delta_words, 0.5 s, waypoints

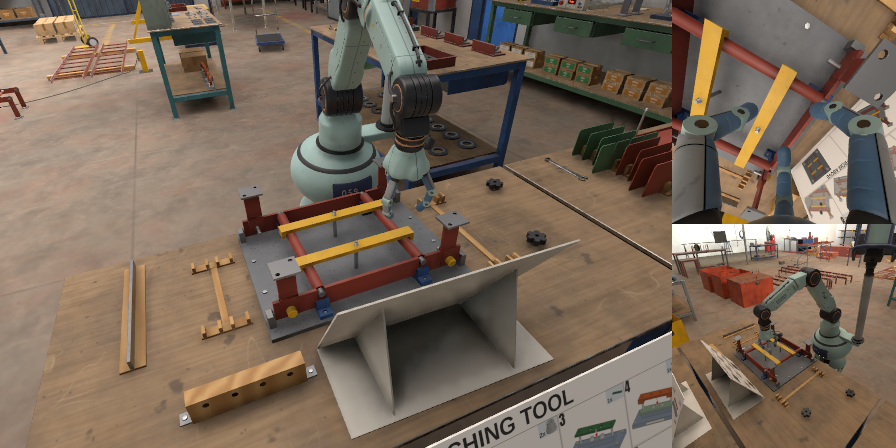R 126 487 748, -4 99 10, 34 11 -93, 67, tips 0 -42 147, 36 20 146, -36 21 146. Base. Camera 676, -2 58 81, 100 4 0

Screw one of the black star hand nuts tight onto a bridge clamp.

R right 187 up 3 away 34 tipnear 3 cw 4 tipright 1 open 1t500500500i500500500m500500500
